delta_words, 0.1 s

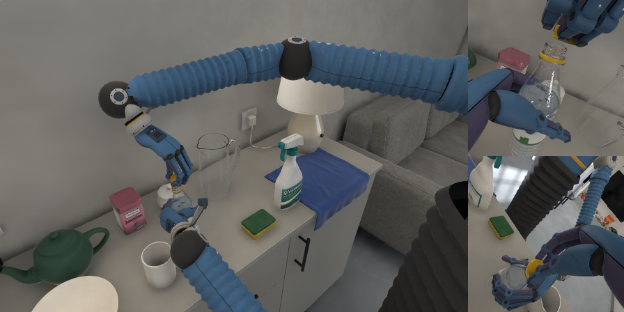R -161 505 633, 7 100 4, 88 -4 -48, 27, tips 15 22 145, 24 65 142, 6 63 142, -10 58 137. L -130 636 658, 29 42 86, 95 -1 -32, 42, tips 14 -6 147, 23 -60 140, 6 -66 142, -10 -78 137. Camera 1562, 0 57 82, 100 1 0

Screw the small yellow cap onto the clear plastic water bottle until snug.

R near 2 close 15t502518500i498489496m500494498r500500500 L up 1 tipaway 0 close 15t501485501i498513496m499508497r500503499
